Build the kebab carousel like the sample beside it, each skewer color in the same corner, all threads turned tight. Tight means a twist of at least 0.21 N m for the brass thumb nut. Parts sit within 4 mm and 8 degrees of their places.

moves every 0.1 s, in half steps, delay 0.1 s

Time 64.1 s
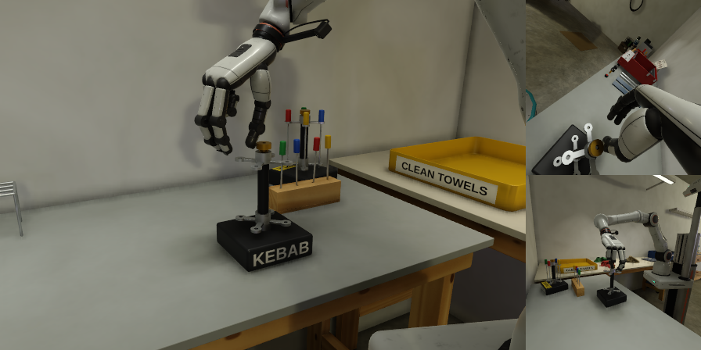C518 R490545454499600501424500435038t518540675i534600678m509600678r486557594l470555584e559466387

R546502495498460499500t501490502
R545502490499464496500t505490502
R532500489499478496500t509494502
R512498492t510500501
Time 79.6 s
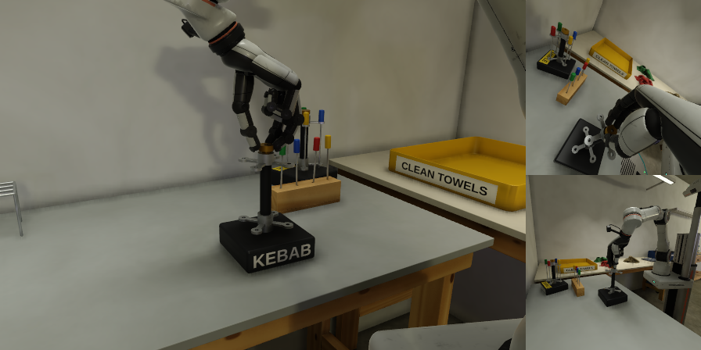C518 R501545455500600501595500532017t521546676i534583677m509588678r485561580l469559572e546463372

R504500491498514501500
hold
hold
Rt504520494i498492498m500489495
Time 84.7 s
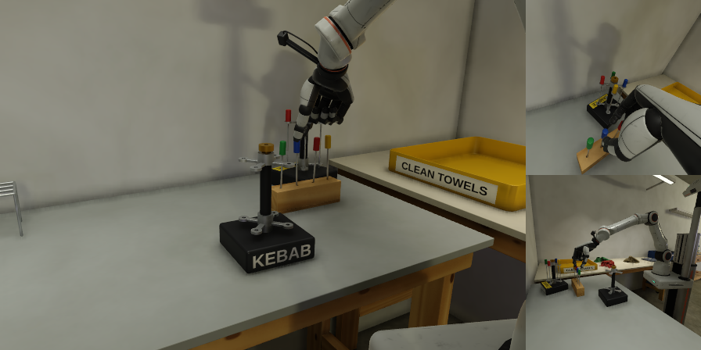C518 R523555516467593514536498593016t522540676i522593678m509562605r486557594l469556585e568461383

R494520502t500503500i500495500
R498512499t500504500i500495500
Ri500495500
R501500498t499504500i500495500
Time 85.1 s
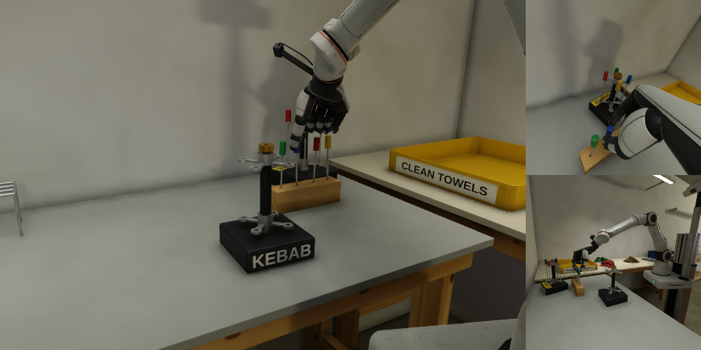C518 R521559517467593515536498593009t522544676i522587678m509562605r486557594l469556585e567462384

Rt499504500i500494500
Rt500504500i501494500
Rt500504500i501494500
Rt501503499i501496498
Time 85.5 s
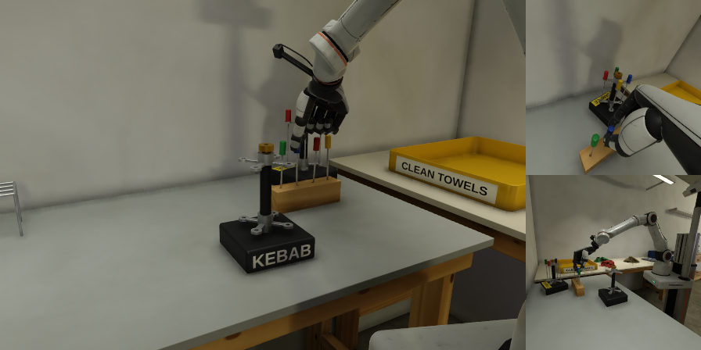C518 R521559517467593515536498593003t521547677i523581679m509562605r486557594l469556585e567462384

Rt501509497i501491496m500500496r500500496l501500497
Rt501515495i502486494m500499495l501501496
Rm500500495r500500496
Rt501514496m500500495r500500496l501501496
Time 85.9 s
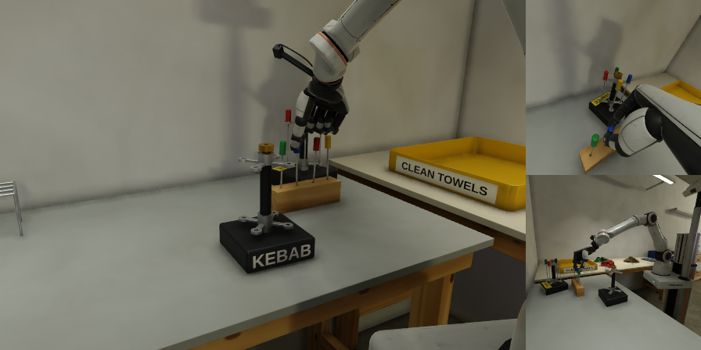C518 R521559517467593515536498593001t521548676i523580678m509561601r486557590l470557581e567462384

Ri502486495m500500496r500500496
Rm500500496r500501496l501501497
R504496499m500500496r500501496l500501497
hold
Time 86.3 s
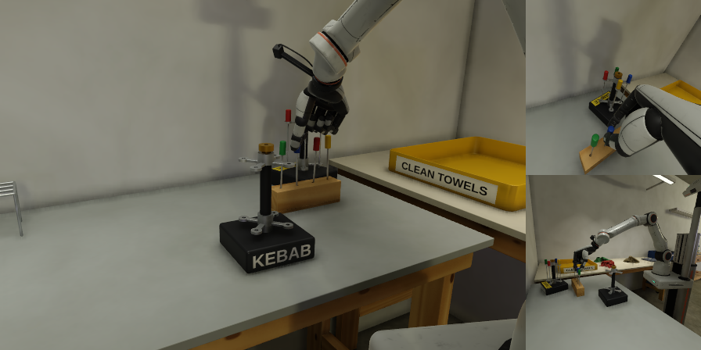C518 R521559517467593515536498593001t521548676i523580678m509562596r486558586l470558577e567462384

Rm500500496r499501496l500501497
Rm500500496l500501497
hold
Rm500501497r500502498l500500498
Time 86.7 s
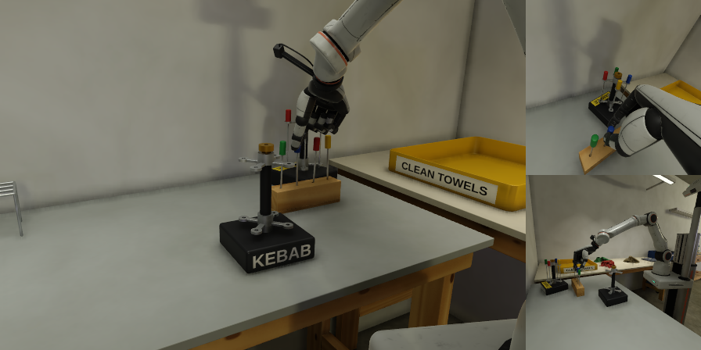C518 R521559517467593515536498593001t521548676i523580678m509562592r486559581l469559574e567462384

R501486498t501512497i502488496m500502498
R501468498t501511497l500500499
R499444498i502489497r500501499
R499426496t501510497
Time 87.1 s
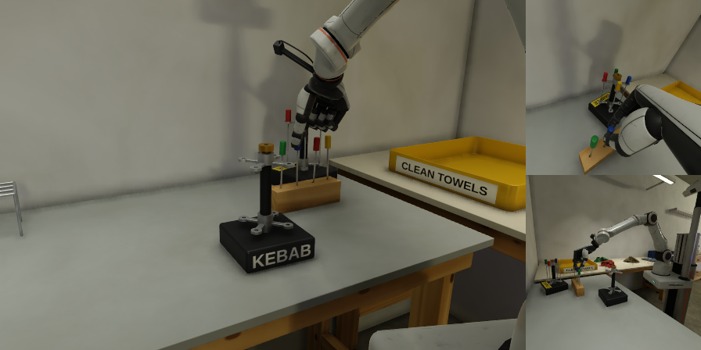C518 R521555517467593515536498593002t521548676i523580678m509564589r486560580l469559572e568461383

R503416482500496500500i501490497
R511416458498492501500
R510416437498490501500
R498418426498486501500
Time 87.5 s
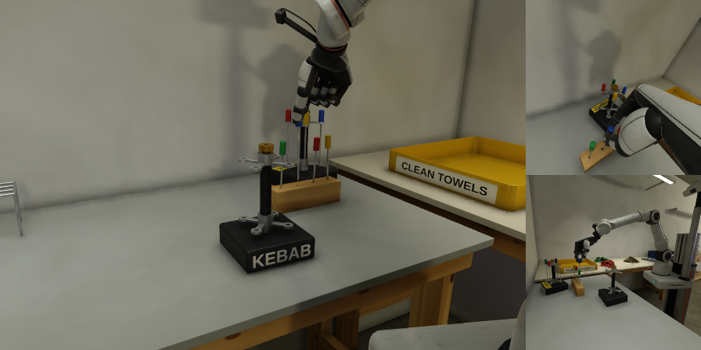C518 R522537511466593514533498594002t521548676i523580678m509564589r486561579l469559572e572455372

R486422421498482501500t501509498
R480424419499482502500
R475426416497480503500
R471428417496478501500
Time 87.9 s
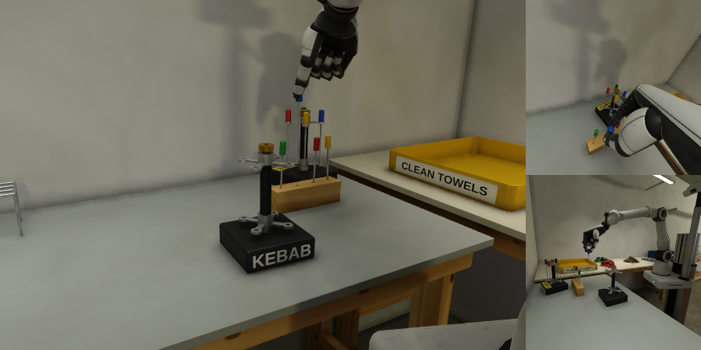C518 R519521494464593510522498598003t521548676i523580678m509564589r486561579l469559572e576450356

R464430416496478501500
R458436414496480501500
R449444419497480503500
R439454421497480503500
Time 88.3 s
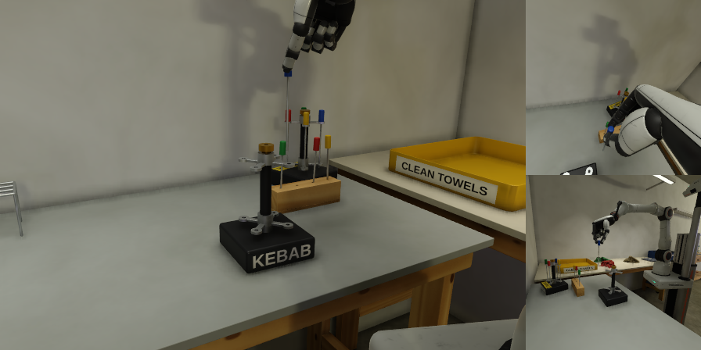C518 R510506475463593504507499600003t521548676i523580678m509564589r486561579l469559572e580448345

R430476434496482501500
R423506453496486501500
R432530479497490503500
R458536499497494503500
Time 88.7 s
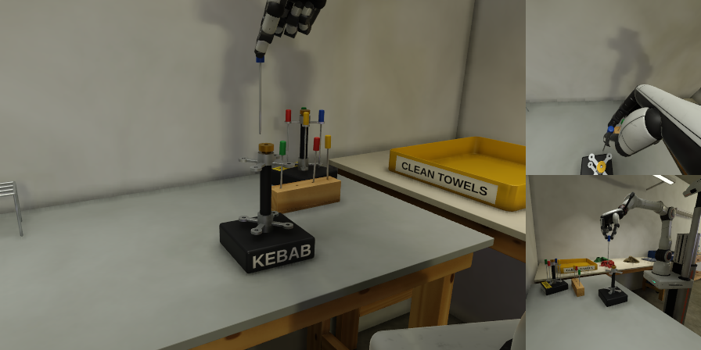C518 R495504463462593498496500600003t521548676i523580678m509564589r486561579l469559572e579448344

R481526505499496502500
hold
hold
hold
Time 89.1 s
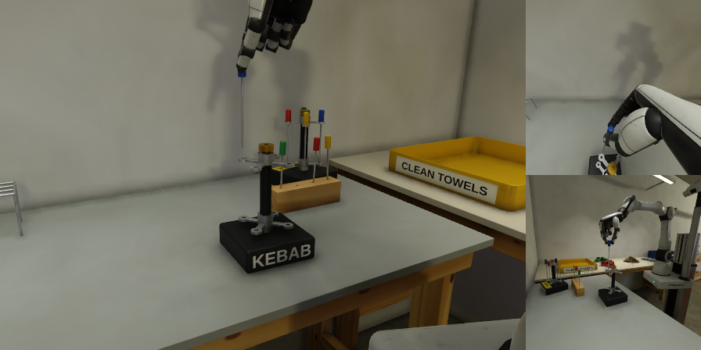C518 R490509464462592496493501600003t521548676i523580678m509564589r486561579l469559572e578448346

hold
R504510484
R507522473
R506526478
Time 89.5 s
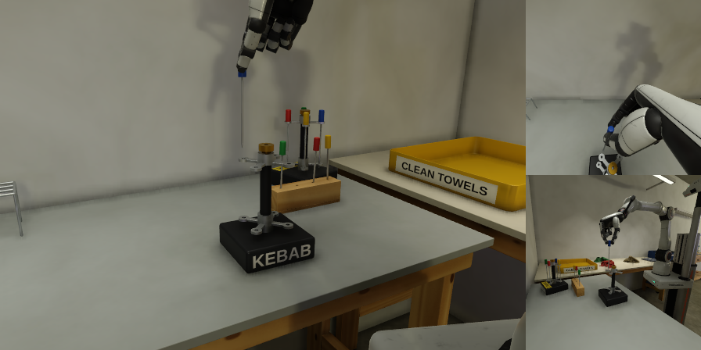C518 R491510462461592496493501600002t521548676i523580678m509564589r486561579l469559572e579448344

R504524491
R501514498
R502504499
hold
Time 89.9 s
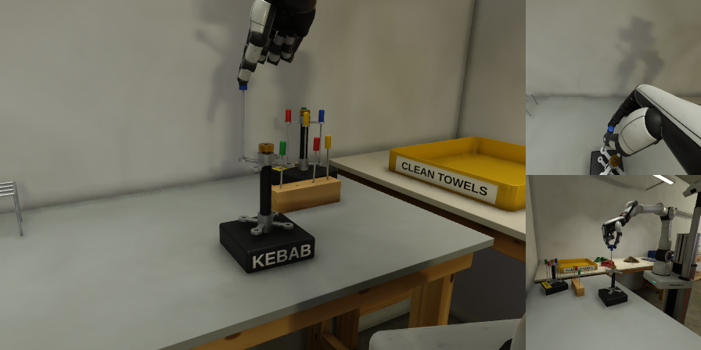C518 R491514460461592496493501600003t521548676i523580678m509564589r486561579l469559572e580448343

hold
R501520498
R501546498
R504572499
R504582499
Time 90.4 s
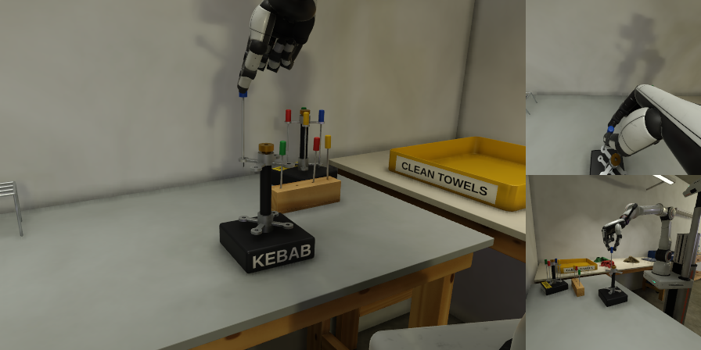C518 R491521460462592496493501600002t521548676i523580678m509564589r486561579l469559572e579448344

R503588497499500502500
R503582497
R504566499
R502546499
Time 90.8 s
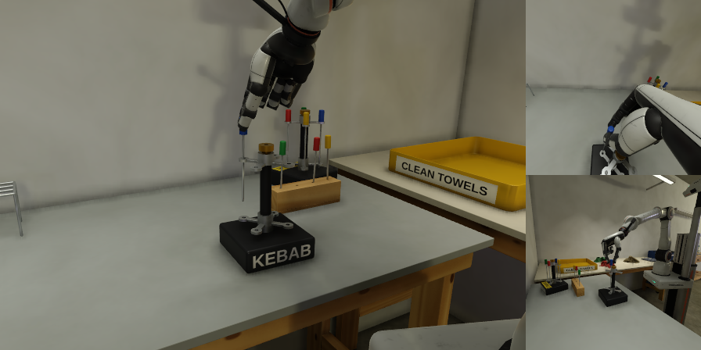C518 R491540459461592495493502600002t521548676i523580678m509564589r486561579l469559572e577448348

R503534497
R503530497
R501516498
hold
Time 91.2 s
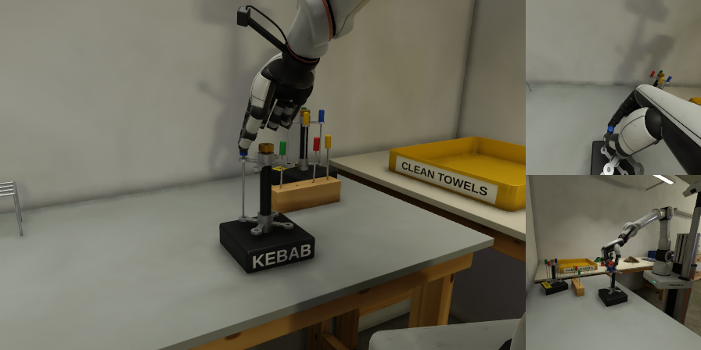C518 R491548459461592495493502600003t521548676i523580678m509564589r486561579l469559572e575449350

R501496498
hold
hold
hold
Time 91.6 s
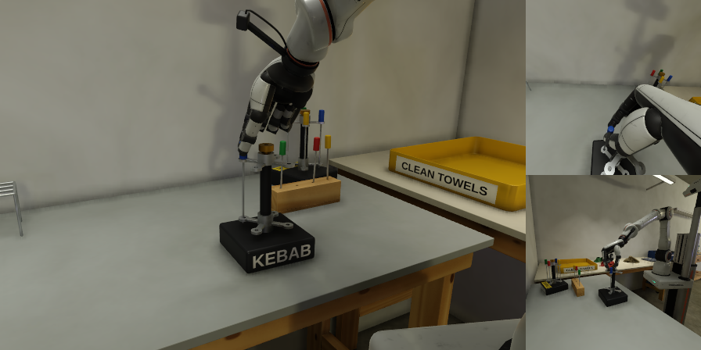C518 R491548459461592496493502600003t521548676i523580678m509564589r486561579l469559572e575449350

R503498497t501505499i501496499
R503500497t499500500i500499500
R503500495t500499500i500501500
R501498496t500498500i500501500
R501496498t501498500i500502500
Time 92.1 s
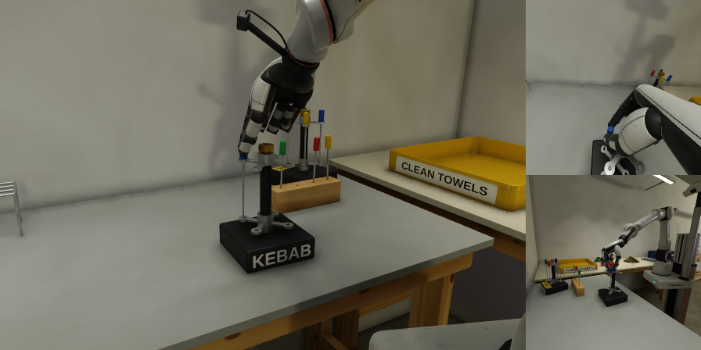C518 R491548459461592496493502600005t521547677i523582679m509564589r486561579l469559572e576448350

R504492499t500497500i499502500
R506474500t500492500i498511499m500497504r500500504l501498504
R514456506t500488500i499516499m500499505r500498505
R534446526500502500500m500499510r500497510l501497508
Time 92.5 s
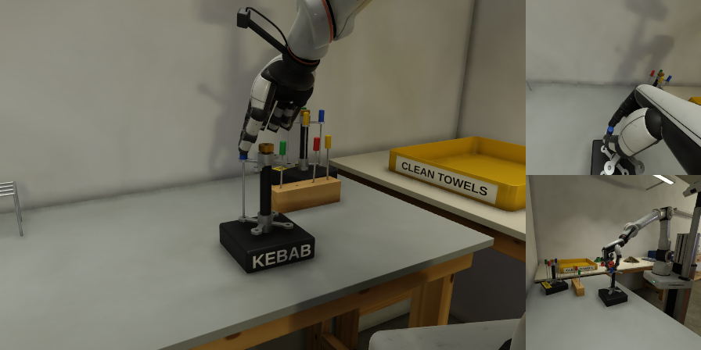C518 R492544459461592496493502600013t521541677i522589678m509562592r486560582l469558574e577448348

R555450549500504500500t500496500i500506500m499501507l500499505
R569466570499506498500m499500504r499500505
R577484584499510498500m500500503r500500503l501500502
R581496592500510500500m500500503r500500503l501500502
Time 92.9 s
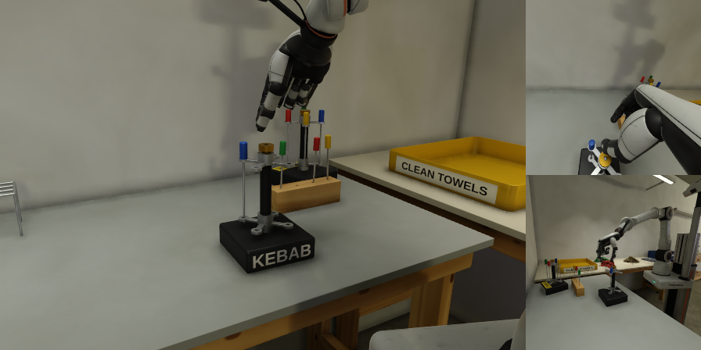C518 R504536471461592497497502600025t521534677i522599678m509563599r486558590l469556580e577449352

R581500590502510499500m500500503l501500502
R581504592501514498500m500500503r500499502l500500503
R579508590501514498500m500500503
R579510592501514498500m500500503
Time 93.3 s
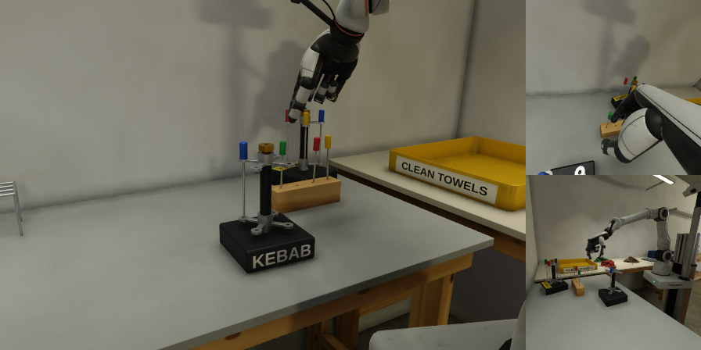C518 R521536492461592499505503600025t521535677i522599678m509562603r486557593l469556584e576452364

R577512591501514498500
R575514591503512497500
R573520592504512499500
R571524590504512499500
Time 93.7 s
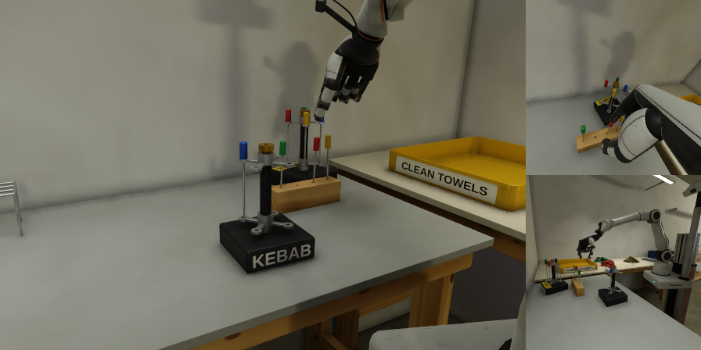C518 R537539512463593502513503599024t521535677i522599678m509562605r486557594l469556584e578458380

R561526579
R538526556504506499500
R518526536
R502516514
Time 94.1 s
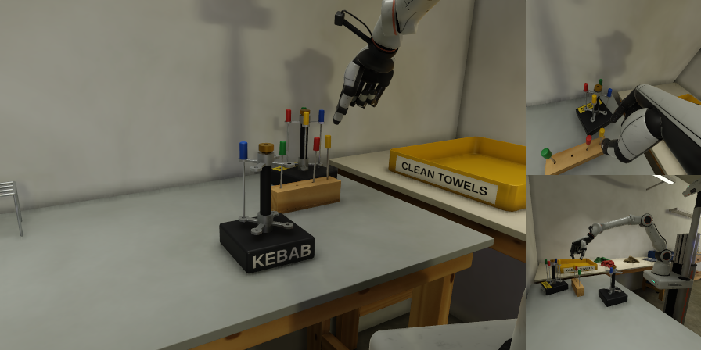C518 R548545528463593504518503598024t521535677i522599678m509562605r486557594l469556584e579465391

R499504502502502499500
hold
hold
hold
